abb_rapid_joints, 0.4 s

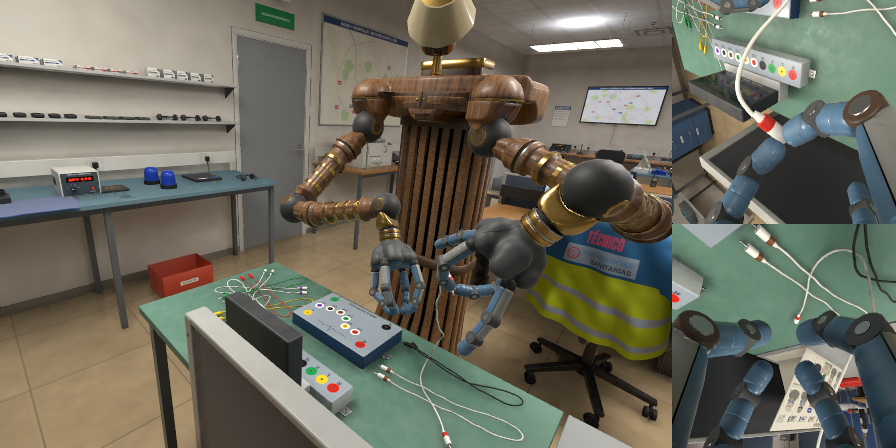R joints 16 48 -91 117 29 -78 -7, 509 250 183, 33 48 -81, -26 87 41, 37, tips 0 -29 179, 28 0 179, 0 28 179, -28 0 179. L joints 77 71 -74 95 107 -93 -23, 635 430 355, 5 -61 -79, -74 51 -44, 5, tips 0 12 162, 119 0 176, -1 -13 163, -115 0 177. Torso joints 398. Base. Camera 1219 665 661, -70 -65 -30, -69 72 5
T_ROB_R: MoveAbsJ [16.1,48.5,-90.6,116.7,29.0,-78.4,-6.9], vmax, fine, tool0;
T_ROB_R: g_MoveTo 37.5;
T_ROB_R: Set_thumb [0.0,-28.6,178.9];
T_ROB_R: Set_index [28.4,0.0,179.0];
T_ROB_R: Set_middle [0.0,28.5,178.9];
T_ROB_R: Set_ring [-28.4,0.0,178.9];
T_ROB_L: MoveAbsJ [76.7,70.7,-74.1,94.6,106.7,-92.9,-22.8], vmax, fine, tool0;
T_ROB_L: g_MoveTo 4.9;
T_ROB_L: Set_thumb [0.0,11.7,162.2];
T_ROB_L: Set_index [119.2,-0.1,176.0];
T_ROB_L: Set_middle [-0.5,-12.8,162.8];
T_ROB_L: Set_ring [-114.9,-0.1,176.9];
Set_torso [397.9];
Set_base [0.0,0.0,0.0];

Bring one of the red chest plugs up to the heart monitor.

T_ROB_R: MoveAbsJ [16.1,48.5,-90.6,116.7,28.9,-78.3,-6.9], vmax, fine, tool0;
T_ROB_R: g_MoveTo 37.8;
T_ROB_R: Set_index [28.7,0.0,179.1];
T_ROB_R: Set_middle [0.0,28.8,179.0];
T_ROB_R: Set_ring [-28.7,0.0,179.1];
T_ROB_L: MoveAbsJ [72.4,72.7,-66.0,88.0,119.3,-98.3,-27.9], vmax, fine, tool0;
T_ROB_L: g_MoveTo 0.0;
T_ROB_L: Set_thumb [0.0,-1.8,150.6];
T_ROB_L: Set_index [118.0,-0.1,176.6];
T_ROB_L: Set_middle [0.5,10.1,142.7];
T_ROB_L: Set_ring [-115.3,-0.1,176.6];
